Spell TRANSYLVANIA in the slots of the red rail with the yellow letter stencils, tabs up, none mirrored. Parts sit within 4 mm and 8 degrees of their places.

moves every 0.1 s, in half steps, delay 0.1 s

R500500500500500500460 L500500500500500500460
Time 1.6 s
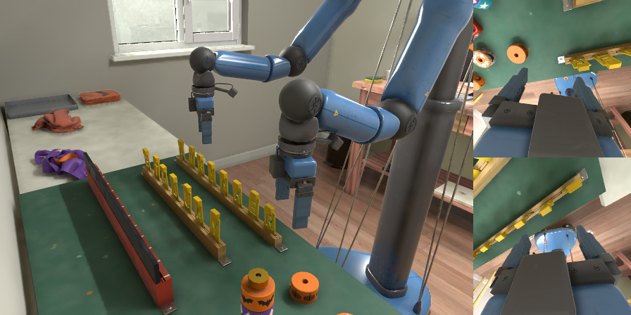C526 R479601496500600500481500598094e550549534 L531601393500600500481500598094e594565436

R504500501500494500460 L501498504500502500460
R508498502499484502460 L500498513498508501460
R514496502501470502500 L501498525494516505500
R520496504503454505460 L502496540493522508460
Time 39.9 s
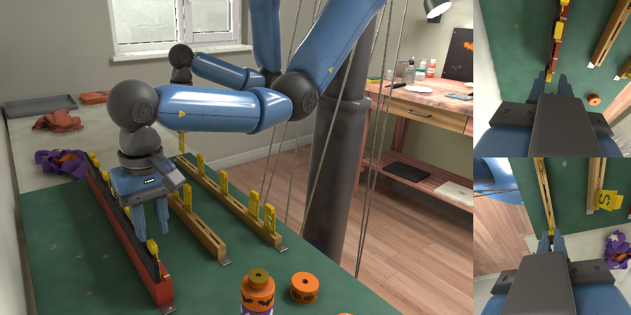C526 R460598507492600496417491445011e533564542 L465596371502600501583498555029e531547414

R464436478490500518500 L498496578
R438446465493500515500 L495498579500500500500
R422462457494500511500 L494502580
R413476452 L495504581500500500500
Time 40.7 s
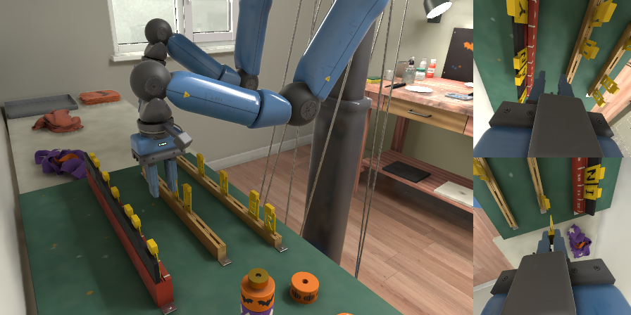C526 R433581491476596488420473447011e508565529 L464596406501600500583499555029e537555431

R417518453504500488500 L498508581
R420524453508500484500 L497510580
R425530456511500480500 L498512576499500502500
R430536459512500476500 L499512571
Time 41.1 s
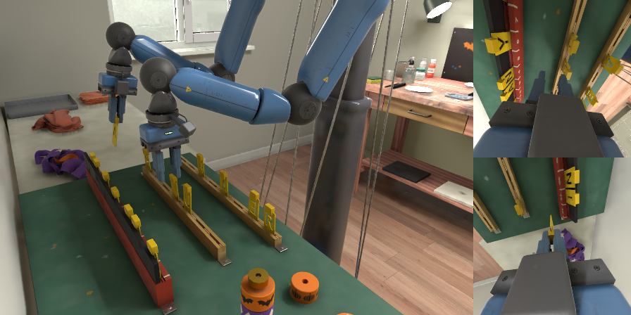C526 R414584480485599492418483446011e488559519 L464597425501600500583499555029e540557438

R444538464511500480500 L500510560502500501500
R456538472507500488500 L502512545
R471534482 L503512531
R485524490 L502510517
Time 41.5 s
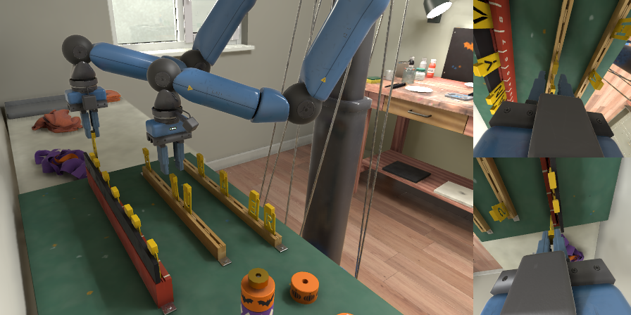C526 R400593472500600500416500445011e469547509 L463601439500600500583500555029e542558443

R495512496500500500500 L502504507
hold
L500500500
hold
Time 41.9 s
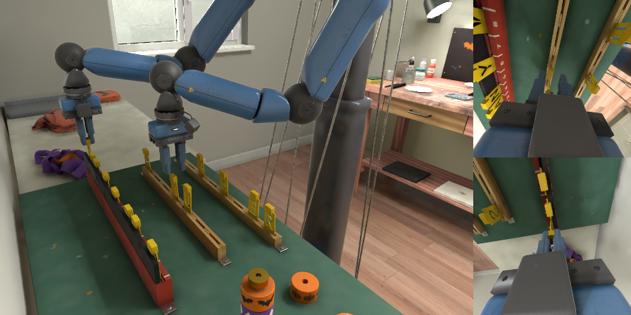C526 R398596471500600500416500445011e469546508 L464602440500600500583500555029e542558443

R500500500
hold
R500500500
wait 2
R500508500 L502508501
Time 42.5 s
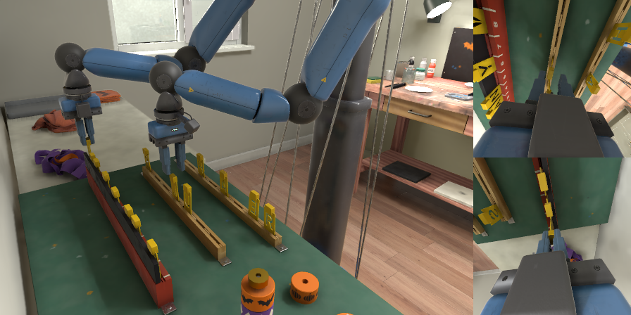C526 R398596471500600500416500445011e469546508 L464602440500600500583500555029e542558443

R501520498 L502518501
R503528500 L502522501
R502528501 L500522500
R498522499501500498500 L500520500
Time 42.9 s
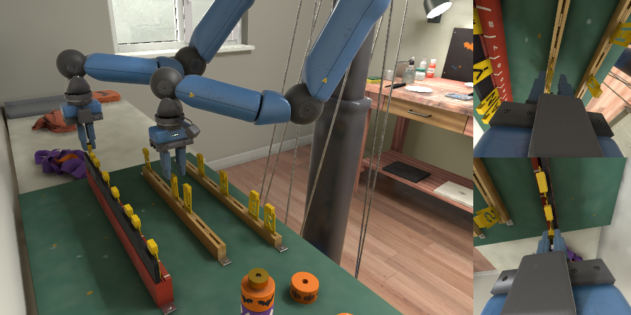C526 R398601471500600500416500445011e469546508 L464606440500600500583500555029e543559443

R497516497503500497500 L501516498
R498508499503500497500
hold
L500500500
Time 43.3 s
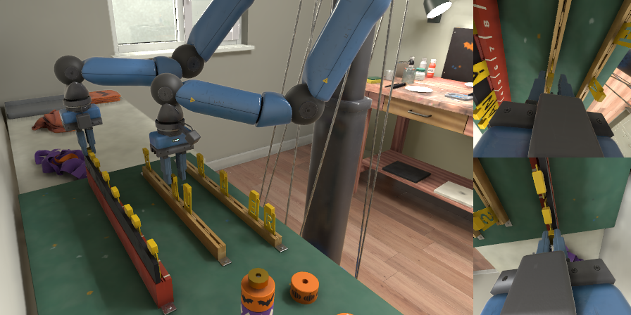C526 R398603471502600502416503445011e467545507 L464608440500600500583500555029e543559443

R500502500500500500518 L500500500499500502471
hold
L500500500500500500500
hold
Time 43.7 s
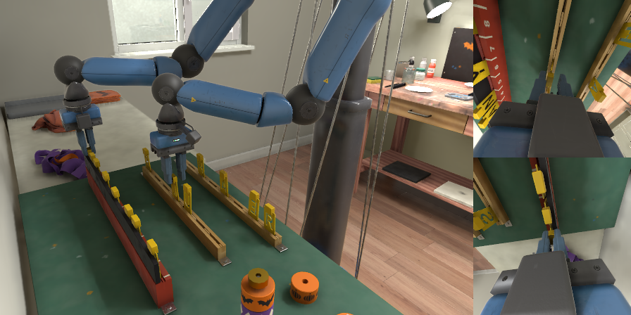C526 R398604471502600502416503445016e467545507 L464609440500600500583500555019e543559443

hold
hold
R502496501 L502496501
R502478501 L502476501
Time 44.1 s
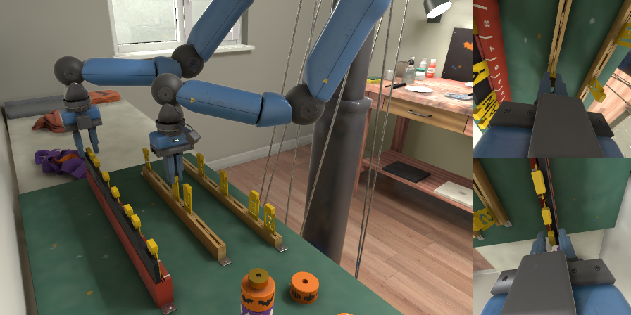C526 R398604471502600502416503445029e467545507 L464609440500600500583500555011e543559443

R502458501499500502500 L498454499
R519458505 L485440493
R542472511 L471436484
R570486519 L445444473
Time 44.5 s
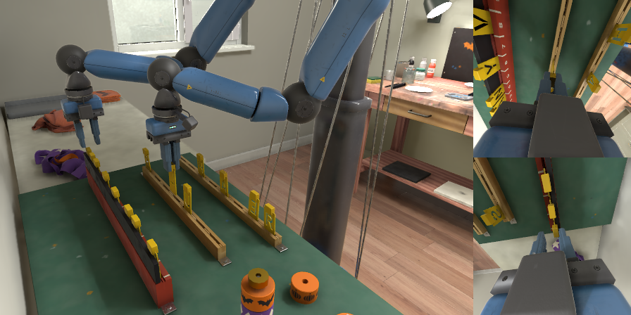C526 R401596472501600501416502445029e469546508 L462598439500600500584500555011e541558443

R592498526499500502500 L418458464
R601508528497500503500 L405474461
R601512528497500503500 L402490462
R592518526 L411508463
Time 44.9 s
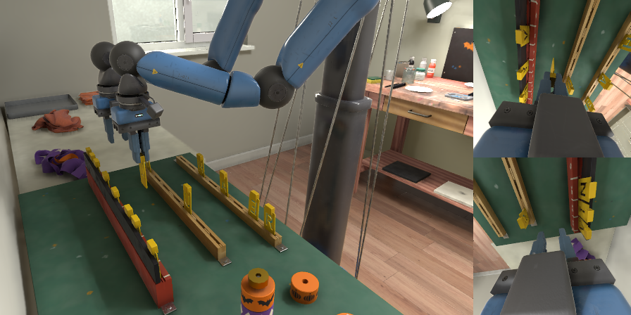C526 R421596477499600500416499445029e485557515 L443590431501600500583499555011e524548440

R578522522501500498500 L428522465
R553522515 L453526475
R529518508 L476522485
R512512504500500497500 L492514494
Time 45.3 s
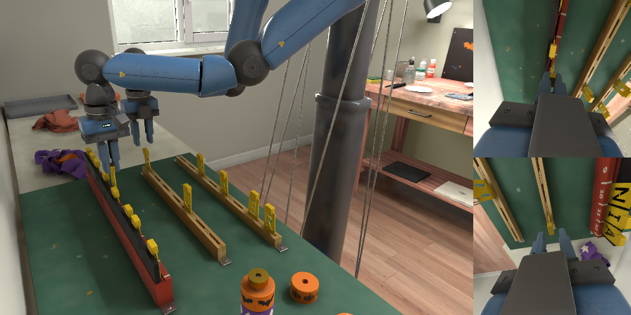C526 R435601481499600500417499445029e500563523 L430595425500600500583500555011e509534436

R504504501 L498504499
R502500501
hold
hold
R500510500 L500512500
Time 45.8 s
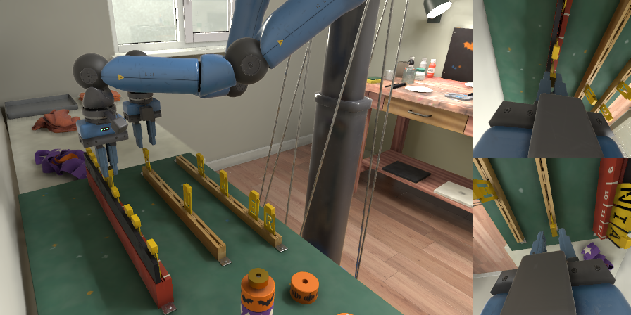C526 R436602482500600500417500445029e501563524 L429596424500600500583500555011e509533435

R500520500 L500524500
R502524501 L500528500
R500524500 L500526500
R500518500 L498522499501500498500
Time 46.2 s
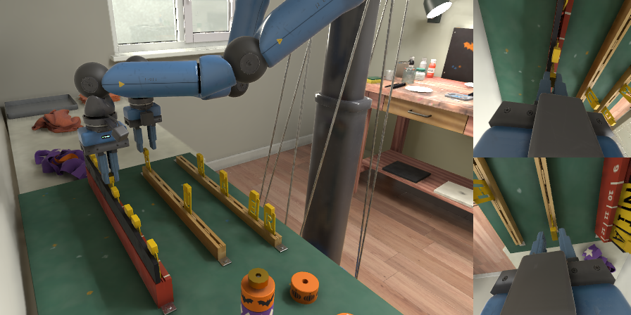C526 R436606482500600500417500445029e502564524 L429601424500600500583500555011e508532435

R500512500 L497516497503500497500
R500506500 L498508499503500497500
L498502499
hold
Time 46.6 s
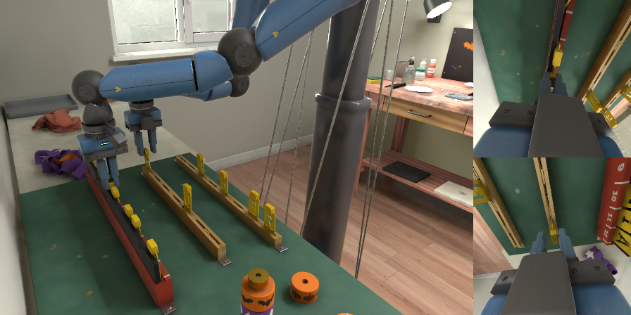C526 R436608482500600500417500445029e503564524 L429604424502600502583497555011e505528434

R500500500500500500471 L500500500500500500518
hold
hold
hold
hold
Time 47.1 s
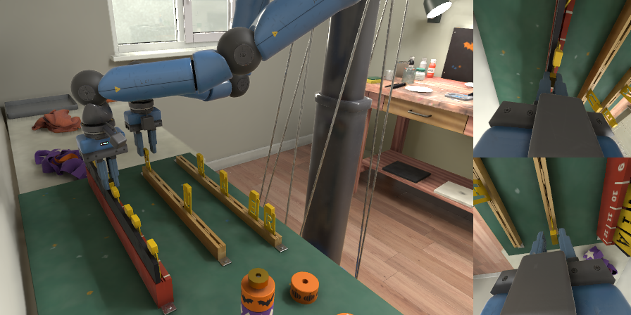C526 R436609482500600500417500445023e503564524 L429604424502600502583497555019e505527434

L500500500
hold
hold
R500496500 L500496500
R500474500 L500476500499500502500
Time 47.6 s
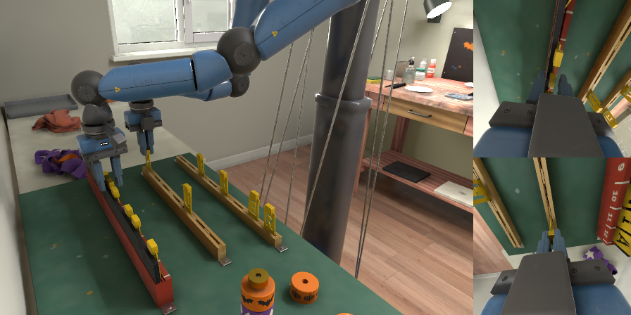C526 R436609482500600500417500445011e503564524 L429604424502600502583497555029e505527434

R500452497 L506458499
R496444492496500507500 L523464498
R491448482493500512500 L546478494
R489458457492500509500 L574488488
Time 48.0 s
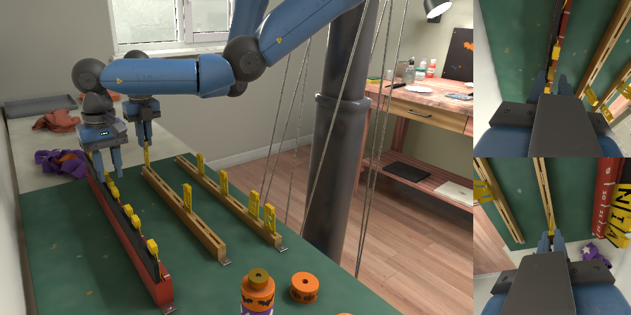C526 R436600481498600499417497445011e502563524 L431597424502600501584498555029e509533435

R486466432495500506500 L595492485
R496476417 L602498483500500500500
R511482411498500499500 L602502483
R522488410 L601504484499500502500
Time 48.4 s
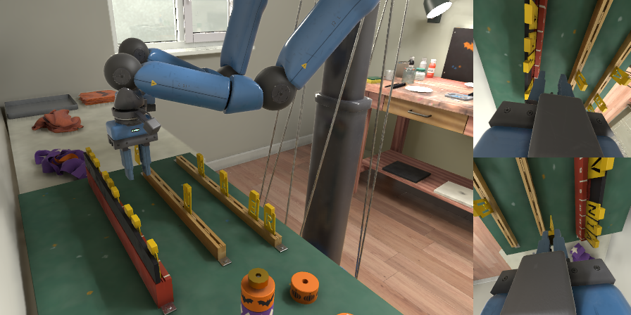C526 R434592468493600495417491445011e497561517 L450595421501600501583499555029e527549435

R527492411498500496500 L602504485498500506500
R531494412501500496500 L602504485496500507500
R532494413504500495500 L602506485496500507500
R530494413505500494500 L601508484498500506500
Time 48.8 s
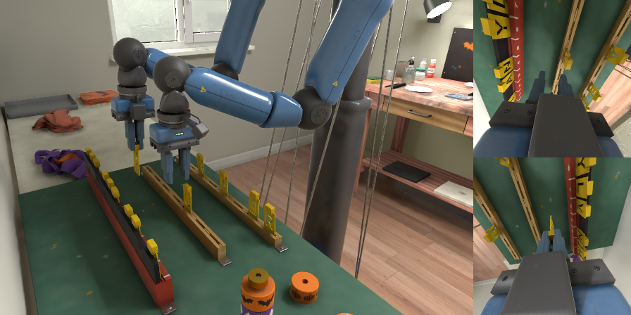C526 R440590445496600496417494445011e492556503 L475596417496600499583504555029e554562438

R527496411505500494500 L602508483
R525500409504500495500 L599510483
R521502411503500497500 L601512484498500499500
R510504412 L601514487498500496500
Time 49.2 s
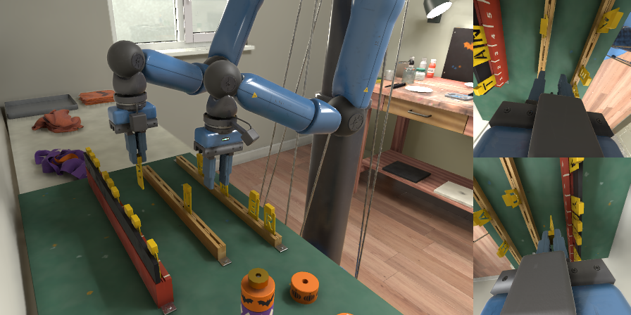C526 R446590427500600500416500445011e489550492 L495597414493600498583507555029e569565441

R496508417 L598516487499500494500
R482516434 L587520488501500493500
R471520453 L570520490505500491500
R475520474 L545518495504500493500
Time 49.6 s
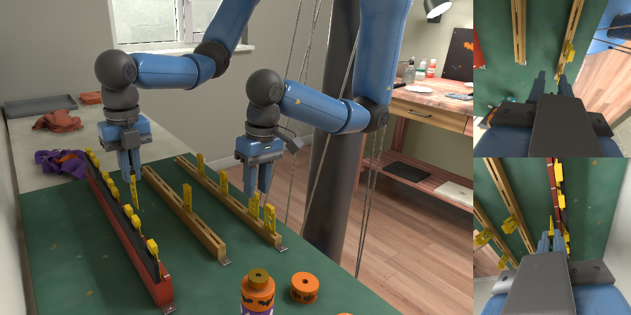C526 R445592409500600501416501445011e485538478 L516601411496600498583504555029e585565449

R483516489 L523516498501500496500
R490508497 L510510500
hold
R502500501
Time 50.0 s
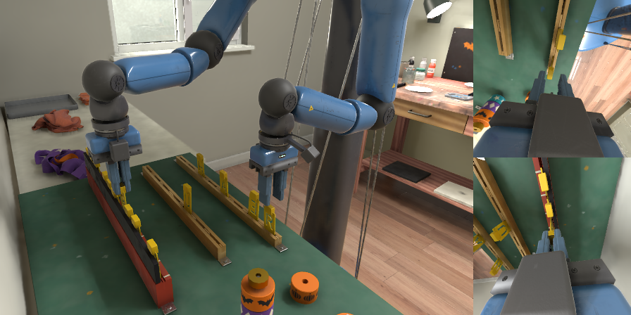C526 R441596405500600500416500445011e482532474 L523605410500600500583500555029e588565451

hold
R500500500
hold
hold
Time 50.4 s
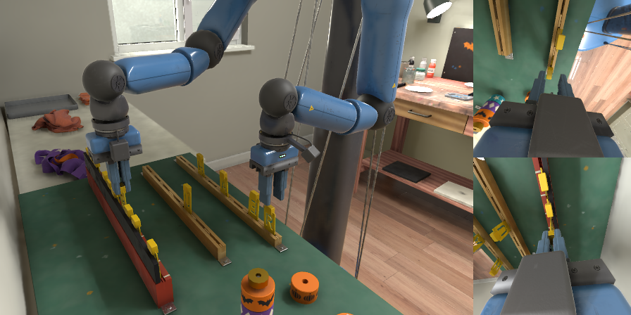C526 R442596405500600500416500445011e482532474 L523605410500600500583500555029e588565451

L500500500
R502500501
R502510501
R502522501
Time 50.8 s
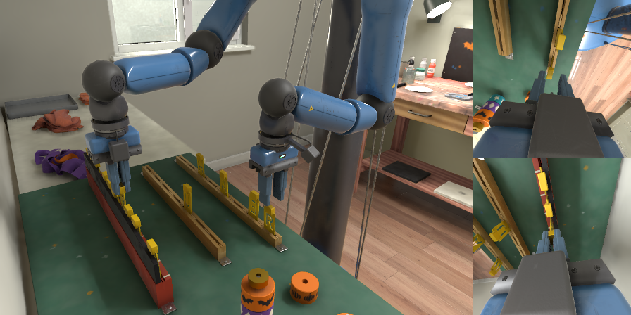C526 R441596406500600500416500445011e482532474 L523605410500600500583500555029e588565451

R500526500
R498526499
R498524499501500498500
R496516499503500497518
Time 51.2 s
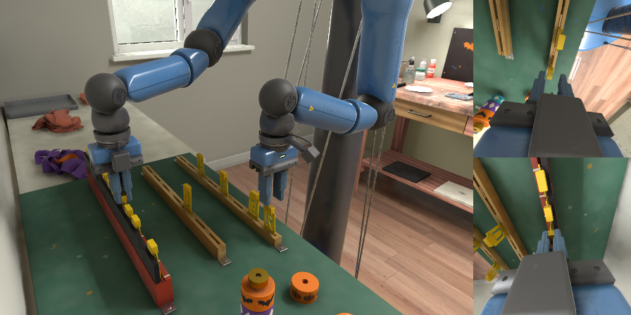C526 R441602406500600501416501445011e482531473 L523605410500600500583500555029e588565451

hold
R498500499
R500500500500500500500
R500500500
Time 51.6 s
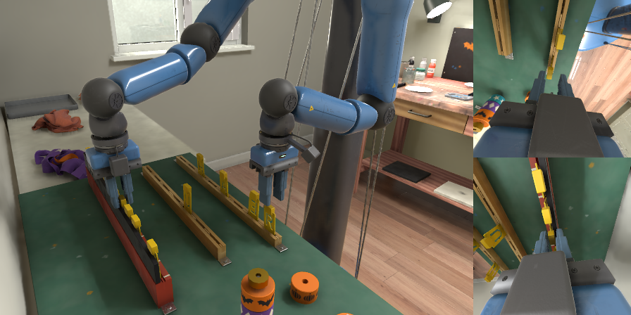C526 R441604405502600502416502445026e480528471 L523605410500600500583500555029e588565451

hold
R500496500
R500476500
R505458504
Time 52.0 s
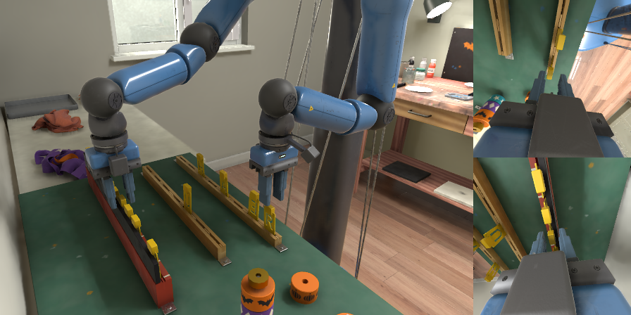C526 R441603405502600502416503445029e480527471 L523605410500600500583500555029e588565451

R517464514
R534476528
R554486547500500500500
R572494561
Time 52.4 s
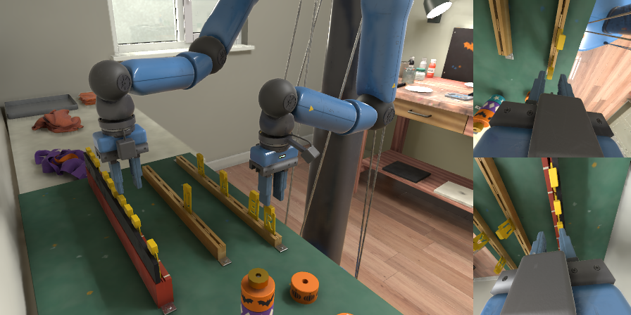C526 R446596409502600501416502445029e484536476 L523605410500600500583500555029e588565451

R579500567500500500500
R579502567
R579506567499500502500
R579508567
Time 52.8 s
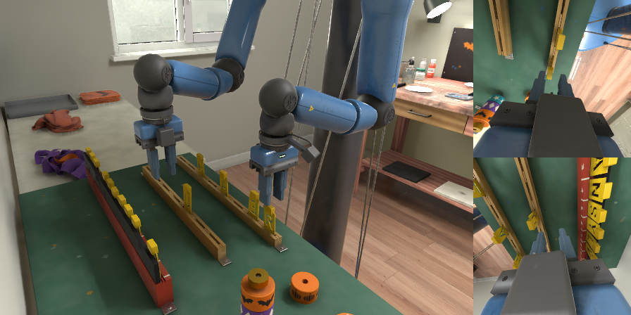C526 R465596426500600500416500445029e500555496 L523605410500600500583500555029e588565451

R579510567497500500500
R578512566494500501500
R579516565
R576518562
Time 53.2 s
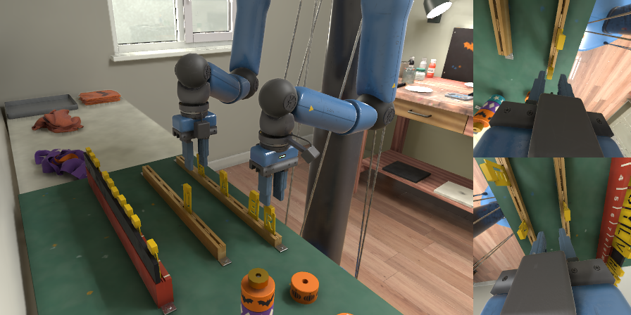C526 R480598439499600497416498445029e508562509 L523605410500600500583500555029e588565451

R565522556503500500500
R551524545506500499500
R534522528505500497500
R517518514
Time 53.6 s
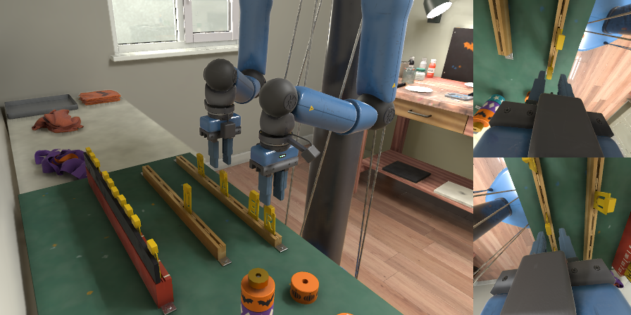C526 R494602450499600499416499445029e515565524 L523605410500600500583500555029e588565451

R506510505
hold
hold
hold
R500500500502500501500
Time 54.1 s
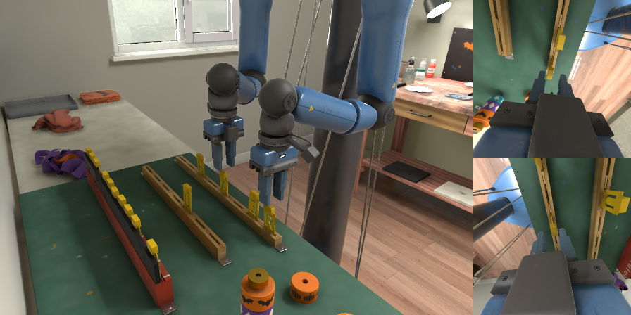C526 R495604451500600500416500445029e516565526 L523605410500600500583500555029e588565451

hold
hold
hold
R500518500 L500516500
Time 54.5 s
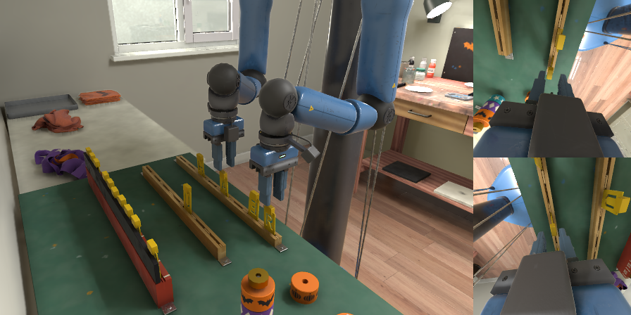C526 R495604451500600500416500445029e516565526 L523605410500600500583500555029e588565451

R502534501 L500532500
R502532501 L500532500
R501522498500500500471 L500524500500500500471
R501510498 L500512500
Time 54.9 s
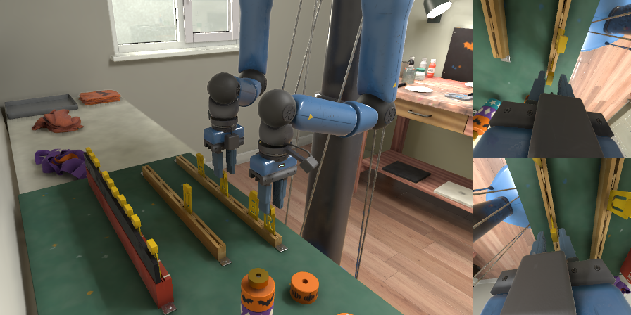C526 R495611451500600501416500445029e516565527 L523611410500600500583500555029e589565452

R500502500
hold
hold
hold
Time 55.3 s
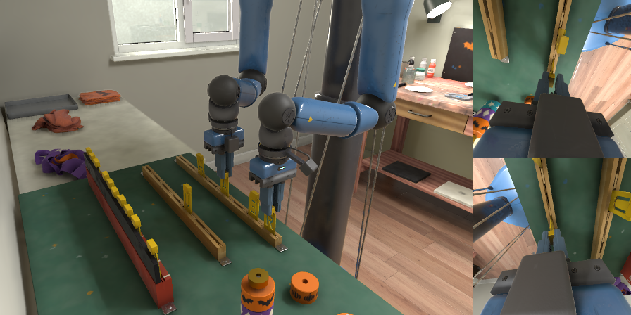C526 R495611451500600501416500445011e516565527 L523611410500600500583500555011e589565452

hold
hold
R500496500 L500496500
R500476500 L500474500
R500452500497500500500 L500450500499498502500
